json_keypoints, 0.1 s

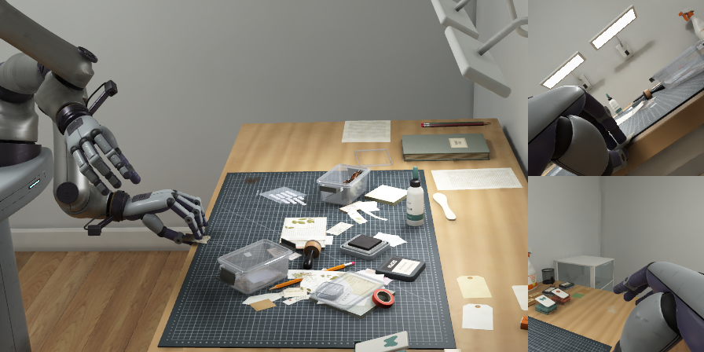R 602 -299 970, 68 -9 -73, 28 -89 37, 106, tips 16 -12 136, 28 115 137, 6 116 138, -18 116 134. L 601 -62 746, 66 16 -74, -72 -17 -68, 6, tips 18 -45 134, 24 -67 138, 6 -69 141, -15 -81 134. Camera 1325 -1566 1502, -32 88 -35, 94 33 -6
{"right": {"points": [520.8, -288.3, 1057.7, 584.9, -243.5, 947.1, 619.6, -355.0, 993.3], "thumb": [16.4, -12.2, 135.7], "index": [28.4, 114.7, 137.3], "middle": [5.5, 115.8, 137.9], "ring": [-17.6, 115.8, 133.9]}, "left": {"points": [522.3, -81.3, 834.7, 591.5, -63.9, 737.4, 610.3, -59.6, 755.0], "thumb": [17.9, -45.5, 134.2], "index": [23.8, -66.9, 138.1], "middle": [5.5, -69.4, 140.8], "ring": [-14.5, -81.3, 133.8]}}

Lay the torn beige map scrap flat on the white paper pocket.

{"right": {"points": [521.2, -288.2, 1057.5, 585.3, -243.4, 946.9, 620.0, -354.9, 993.1]}, "left": {"points": [525.3, -79.9, 830.2, 595.1, -62.2, 733.6, 609.7, -58.8, 746.9], "thumb": [22.1, -70.3, 122.3], "index": [22.6, -55.6, 134.5], "middle": [5.5, -56.4, 135.7], "ring": [-14.9, -81.2, 133.7]}}
